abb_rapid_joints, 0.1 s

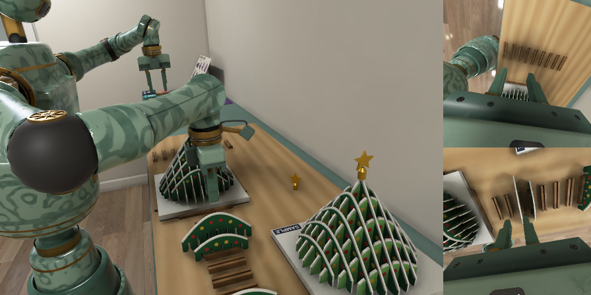R joints 89 62 -85 112 -129 109 15, 441 -300 141, 0 0 -100, 0 -100 0, 24. L joints 112 64 -85 123 150 -127 15, 380 280 277, 0 0 -100, 100 0 0, 40. Torso joints 346. Base. Camera 347 -852 472, 20 90 -38, 97 -25 -8
T_ROB_R: MoveAbsJ [88.8,61.6,-85.3,111.6,-128.8,108.6,14.8], vmax, fine, tool0;
T_ROB_R: g_MoveTo 23.7;
T_ROB_L: MoveAbsJ [111.5,64.4,-85.3,122.8,150.4,-126.7,15.4], vmax, fine, tool0;
T_ROB_L: g_MoveTo 40.3;
Set_torso [346.1];
Set_base [0.0,0.0,0.0];

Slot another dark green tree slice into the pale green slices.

T_ROB_R: MoveAbsJ [86.4,62.6,-85.7,110.9,-129.5,105.7,14.7], vmax, fine, tool0;
Set_base [-0.1,0.1,0.0];
